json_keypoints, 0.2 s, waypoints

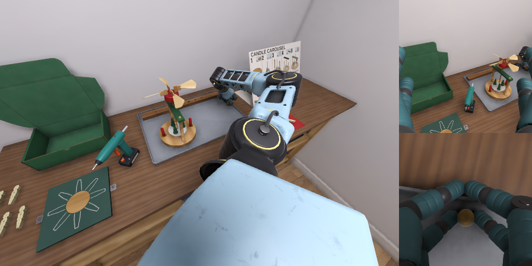R 240 -765 31, -23 -50 -84, -91 43 -1, 0, tips 19 -8 129, 19 6 128, -19 15 131, -19 -15 131. L 349 135 555, 47 -88 -7, -88 -47 -1, 112, tips 19 66 131, 19 -66 131, -19 -66 131, -19 66 131. Base. Head -63 49. Camera 88 -70 524, 30 -58 -76, -89 -46 0
{"right": {"points": [267.2, -705.6, 131.8, 248.9, -769.3, 31.3, 230.8, -760.8, 31.2], "thumb": [18.6, -8.1, 129.3], "index": [18.6, 6.3, 128.3], "middle": [-18.6, 15.4, 131.1], "ring": [-18.6, -15.0, 131.1]}, "left": {"points": [292.2, 239.8, 564.0, 291.1, 103.3, 554.9, 407.0, 165.8, 555.8], "thumb": [18.6, 66.1, 131.0], "index": [18.6, -66.1, 131.0], "middle": [-18.6, -66.1, 131.0], "ring": [-18.6, 66.1, 131.0]}, "base": [0.0, 0.0, 0.000], "head": [-1.091, 0.858]}

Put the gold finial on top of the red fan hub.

{"right": {"points": [267.6, -705.6, 149.2, 249.3, -769.3, 48.6, 231.2, -760.8, 48.5], "thumb": [18.6, -7.4, 129.2], "index": [18.6, 4.6, 128.0], "middle": [-18.6, 6.3, 128.3], "ring": [-18.6, -5.9, 128.3]}, "left": {"points": [292.2, 239.8, 563.9, 291.1, 103.2, 555.0, 407.0, 165.7, 555.7]}, "base": [0.0, 0.1, 0.000]}
